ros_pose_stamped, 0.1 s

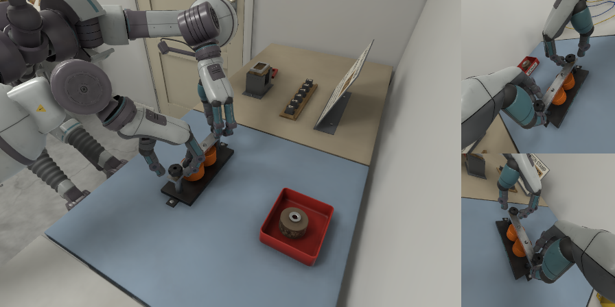R 701 -92 945, 0 -1 -100, 77 64 -1, 38, tips 21 29 153, 34 87 155, 9 87 154. L 701 90 946, -1 0 -100, -86 51 1, 38, tips 21 -29 154, 34 -87 155, 9 -88 155. Base. Camera 1019 -399 1373, -36 65 -67, 87 49 0
right_pose: {position: {x: 0.7009, y: -0.0922, z: 0.9455}, orientation: {x: 0.426, y: 0.905, z: -0.006, w: 0.003}}
right_gripper: {position: 0.0379}
right_thumb: {thumb_x: 0.0208, thumb_y: 0.0287, thumb_z: 0.1528}
right_index: {index_x: 0.0340, index_y: 0.0869, index_z: 0.1546}
right_middle: {middle_x: 0.0090, middle_y: 0.0870, middle_z: 0.1543}
left_pose: {position: {x: 0.7014, y: 0.0902, z: 0.9459}, orientation: {x: 0.494, y: -0.869, z: -0.004, w: 0.006}}
left_gripper: {position: 0.0383}
left_thumb: {thumb_x: 0.0211, thumb_y: -0.0287, thumb_z: 0.1536}
left_index: {index_x: 0.0340, index_y: -0.0872, index_z: 0.1550}
left_middle: {middle_x: 0.0092, middle_y: -0.0875, middle_z: 0.1546}
base: {forward: 0.0000, left: 0.0000, turn_left: 0.000}

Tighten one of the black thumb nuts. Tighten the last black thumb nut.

right_pose: {position: {x: 0.7023, y: -0.0920, z: 0.9467}, orientation: {x: 0.263, y: 0.965, z: 0.002, w: -0.001}}
right_gripper: {position: 0.0381}
right_thumb: {thumb_x: 0.0211, thumb_y: 0.0290, thumb_z: 0.1529}
right_index: {index_x: 0.0339, index_y: 0.0862, index_z: 0.1545}
right_middle: {middle_x: 0.0089, middle_y: 0.0863, middle_z: 0.1543}
left_pose: {position: {x: 0.7026, y: 0.0893, z: 0.9460}, orientation: {x: 0.637, y: -0.771, z: -0.003, w: 0.001}}
left_gripper: {position: 0.0376}
left_thumb: {thumb_x: 0.0211, thumb_y: -0.0288, thumb_z: 0.1536}
left_index: {index_x: 0.0340, index_y: -0.0879, index_z: 0.1550}
left_middle: {middle_x: 0.0092, middle_y: -0.0876, middle_z: 0.1545}
